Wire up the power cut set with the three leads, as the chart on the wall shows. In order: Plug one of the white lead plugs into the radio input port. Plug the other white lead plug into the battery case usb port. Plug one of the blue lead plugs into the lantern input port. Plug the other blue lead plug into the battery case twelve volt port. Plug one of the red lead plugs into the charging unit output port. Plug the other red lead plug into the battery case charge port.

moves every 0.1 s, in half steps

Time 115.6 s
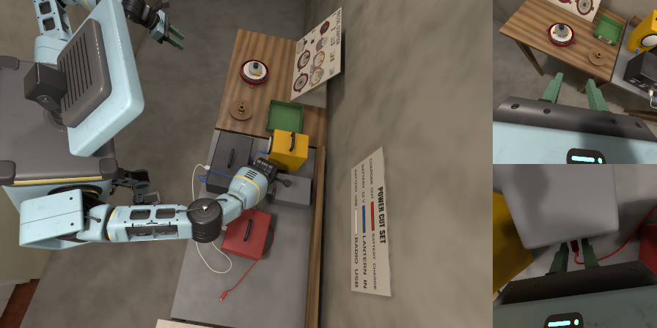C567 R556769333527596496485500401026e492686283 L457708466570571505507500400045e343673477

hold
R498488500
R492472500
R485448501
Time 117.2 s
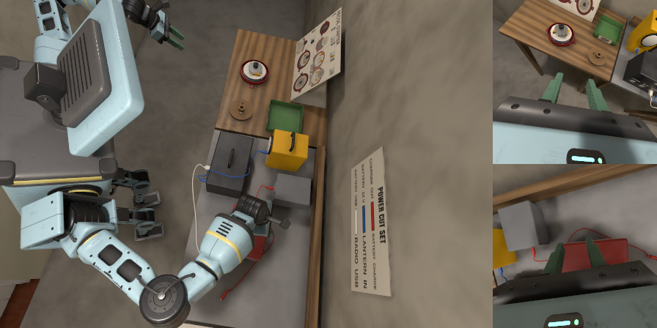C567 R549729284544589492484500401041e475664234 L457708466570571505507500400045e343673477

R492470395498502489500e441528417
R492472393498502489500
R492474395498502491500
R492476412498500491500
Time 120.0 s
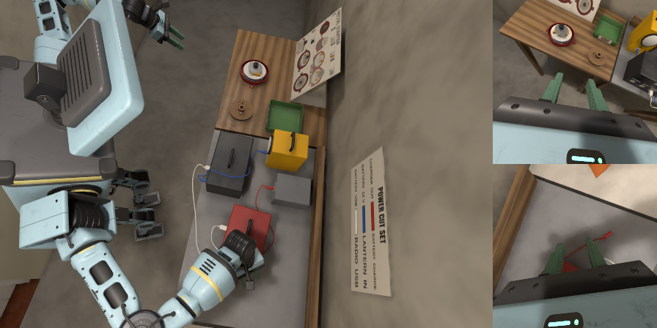C567 R530742241521586453409500459041e463676216 L457708466570571505507500400045e343673477

R477528482500538500500
R475528482502538500500
R475528484502538500500
R477526484500538500500
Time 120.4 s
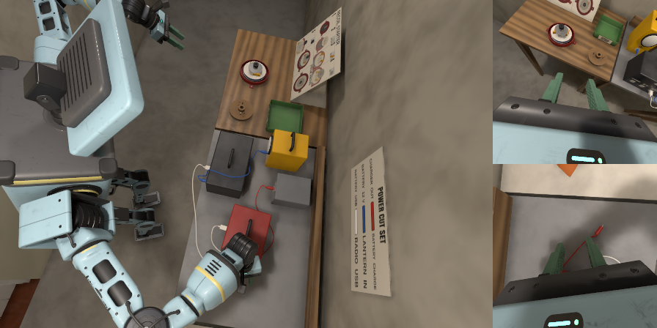C567 R526747238509586450401500483041e464678217 L457708466570571505507500400045e343673477

R477528484500538500500
R479528485502538500500e507502506
R476528486501538502500
R476528486502538500500
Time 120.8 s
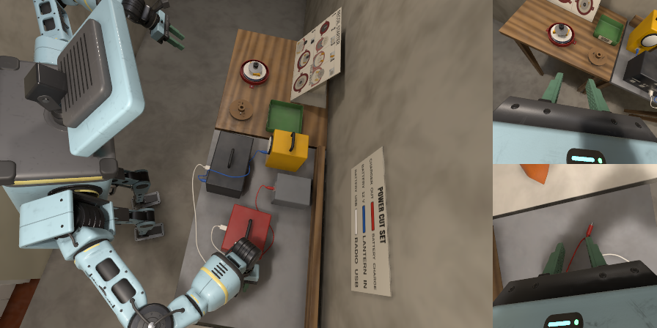C567 R520754234492586450401500515041e466680219 L457708466570571505507500400045e343673477

R476528486502538500500
R476528486500538500500
R478528487500538500500
R480530489502538500500
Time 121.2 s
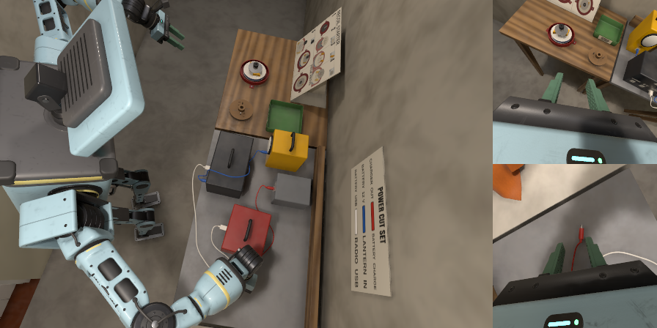C567 R515760231479586454409500542041e466682219 L457708466570571505507500400045e343673477

R480528489502536500500
R479526491500534500500
R485520492500526500500
R491512496500516500500
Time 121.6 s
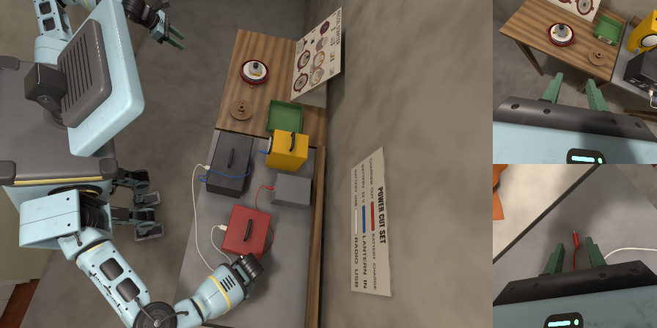C567 R511765230469586460421500561041e466685219 L457708466570571505507500400045e343673477

R496504499
R498502500
hold
hold
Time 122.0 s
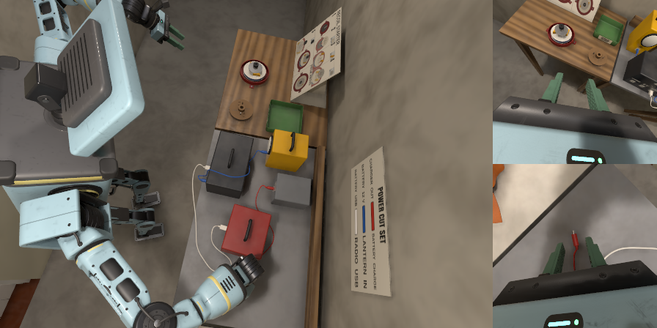C567 R511766230469587461422500562041e466685219 L457708466570571505507500400045e343673477

hold
R499506498500500500482
R497512493
R494522488
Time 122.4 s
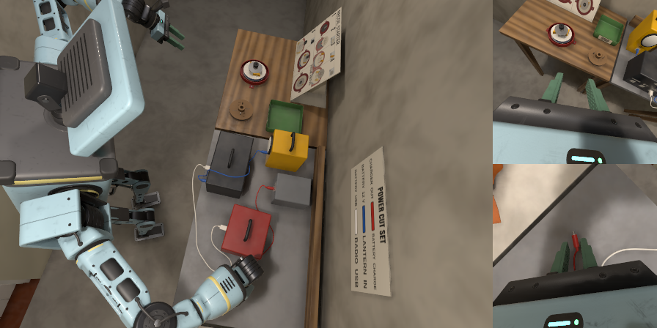C567 R511767229469586461422500562022e466686219 L457708466570571505507500400045e343673477

R493530488502498500500
R492532490
R496530493
R499526498e508502508
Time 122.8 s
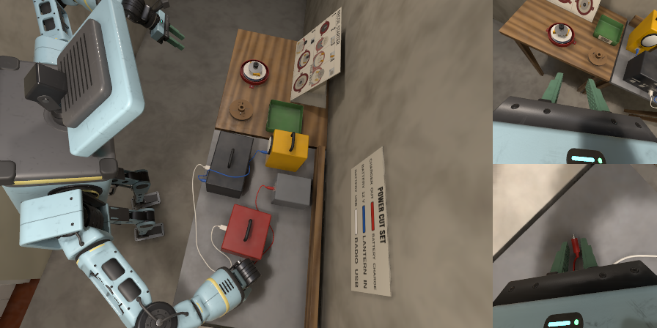C567 R509773227469587461421500562023e466688218 L457708466570571505507500400045e343673477

R500520500
R501514502
R500510500
R500504500
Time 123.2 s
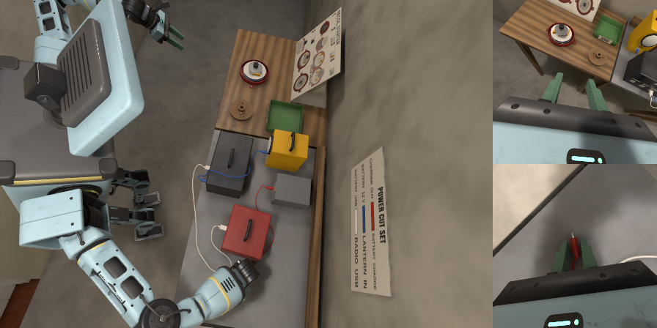C567 R509776227469587461421500562022e467688220 L457708466570571505507500400045e343673477

R500502500500500500478
hold
hold
hold
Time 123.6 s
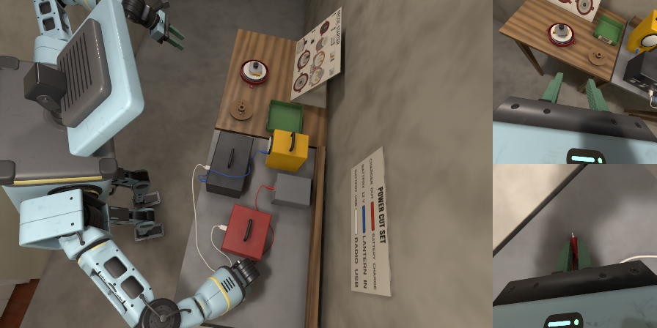C567 R509776227469587461421500562012e467688220 L457708466570571505507500400045e343673477

R498502500
hold
hold
R500474500
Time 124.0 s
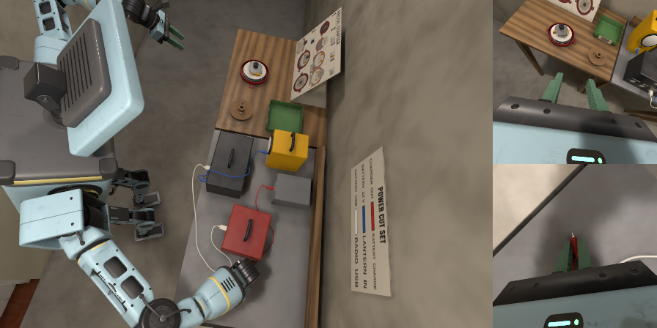C567 R509776227469587461421500562012e467688220 L457708466570571505507500400045e343673477

R508446500500498500500
R536428504500492500500
R564430509500486500500
R583434515500480500500
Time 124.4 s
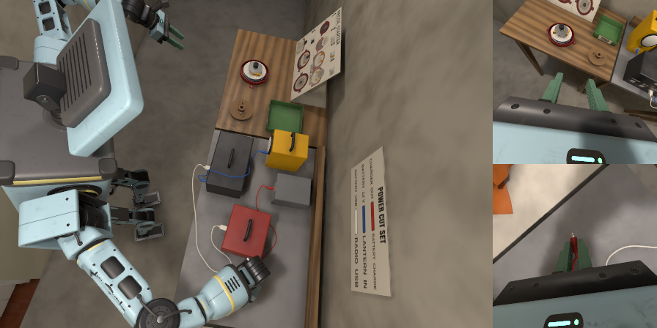C567 R519762228472587459417500556012e468684221 L457708466571571505507500400045e343673477

R587438522498478500500
R587440533498478500500
R587444541498476500500e548476569
R582446552500474500500
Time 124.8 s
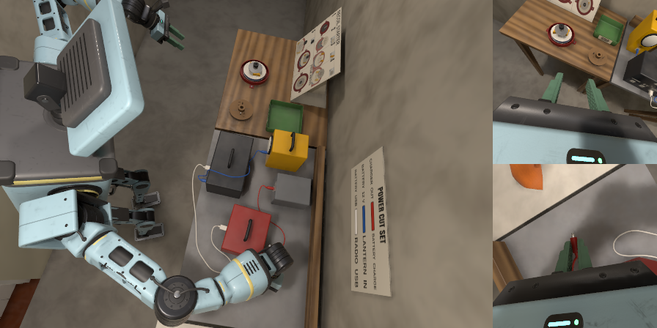C567 R538749235479587454409500541012e478680233 L457708466570571505507500400045e343673477

R576448563500472498500
R567454573500472498500
R559454580499472498500
R550456586498472500500
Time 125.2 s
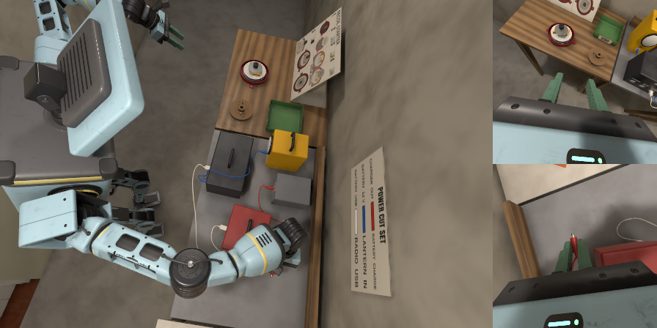C567 R552739251489587451402500521012e486677249 L457708466570571505507500400045e343673477

R540458592500472500500
R529460597500474500500
R520460599500474500500
R513462604500474500500
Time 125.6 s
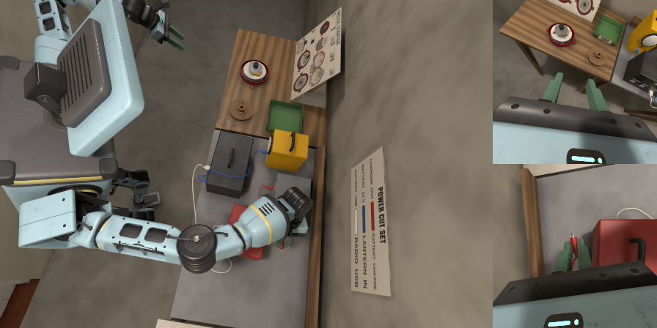C567 R558730272499587450400499501012e490674263 L457708466570571505507500400045e343673477

R505464604500474498500
R496464604500476498500
R490466604500476500500
R484468605500476502500
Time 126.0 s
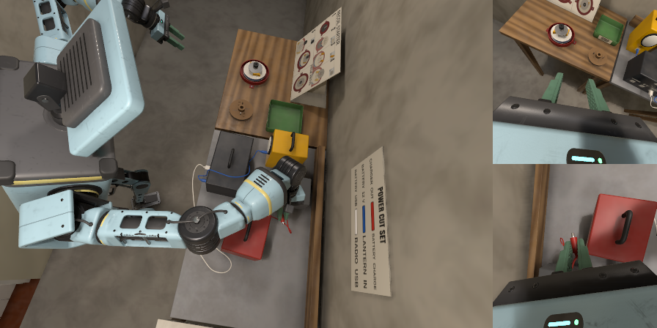C567 R557723295508587451401500483012e491670274 L457708466570571505507500400045e343673477

R478470604500476500500
R472472600500476500500e494476544
R466476601500476500500e491474545
R462478600500476500500
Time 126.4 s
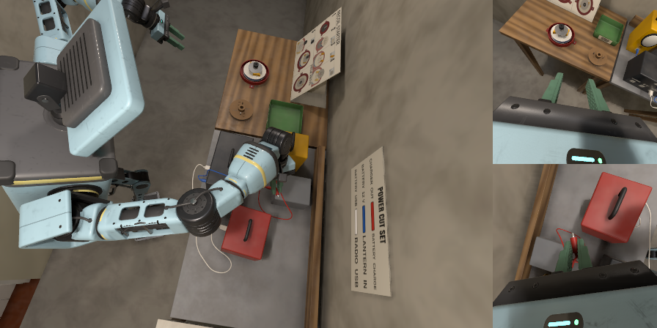C567 R551717317517587453406500465012e490665284 L457708466570571505507500400045e343673477

R458482601500476500500
R454484600502476500500
R451488597502476500500
R447494594500476500500
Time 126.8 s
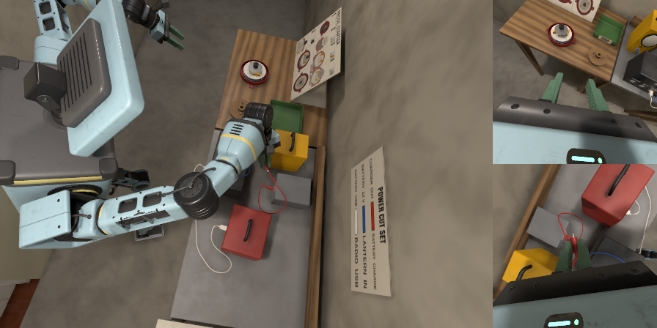C567 R541714338525587457414500449012e488662294 L457708466570571505507500400045e343673477

R443502594500476500500
R440508591500476500500
R437512584500476500500
R445514567500480500500
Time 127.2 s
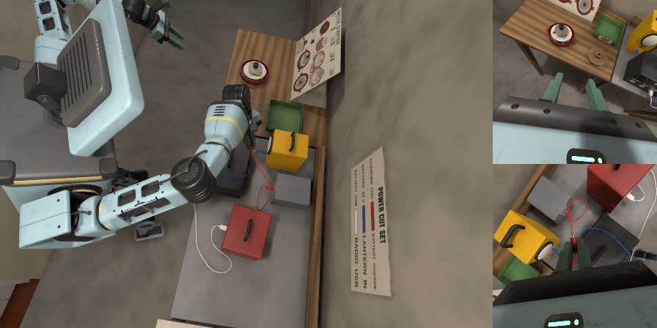C567 R528715357533586462424500435012e485661304 L457708466570571505507500400045e343673477

R460514546501484502500
R479510522
R492504506500498500500
R500500500
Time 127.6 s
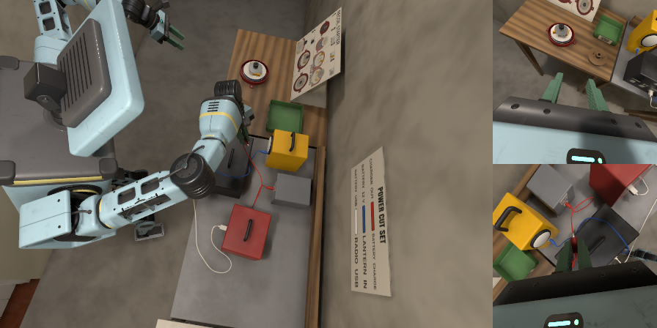C567 R524717361534587464428500431012e484662307 L457708466570571505507500400045e343673477

hold
hold
hold
hold
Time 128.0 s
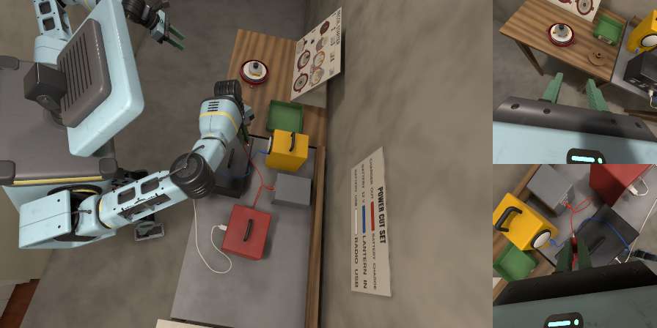C567 R524717361534587464428500431012e484662307 L457708466570571505507500400045e343673477

hold
hold
hold
hold
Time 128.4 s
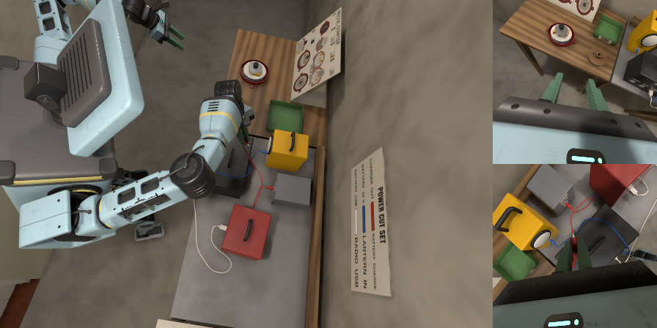C567 R524717361534587464428500431012e484662307 L457708466570571505507500400045e343673477

hold
R490504508500496500500
R477510519500490500500
R458520538500482500500
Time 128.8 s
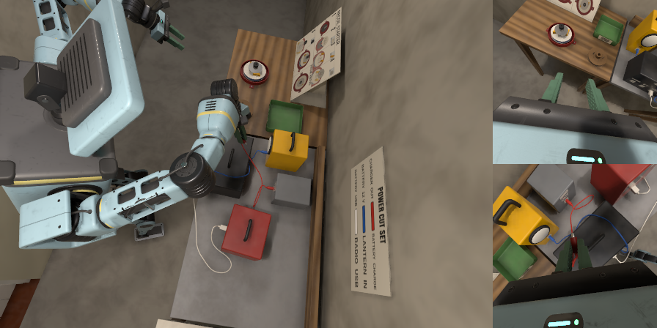C567 R521718364536587466431500428012e484662308 L457708466570571505507500400045e343673477

R443528550500476500500
R431534560500472500500
R426536561500470500500
R427544557500470500500
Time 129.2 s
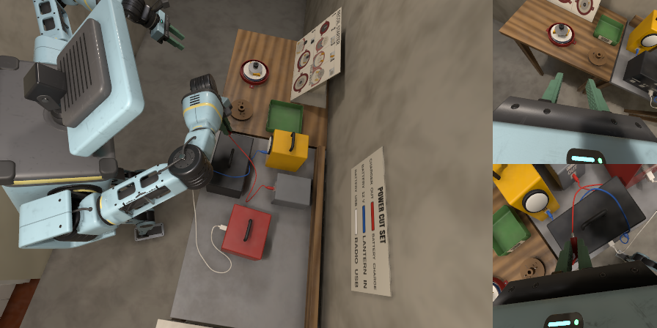C567 R506726377543587474448500415012e482664314 L457708466570571505507500400045e343673477

R429552549500470500500e486512532
R432562537502470500500
R436568528502470500500
R442576519500474502500
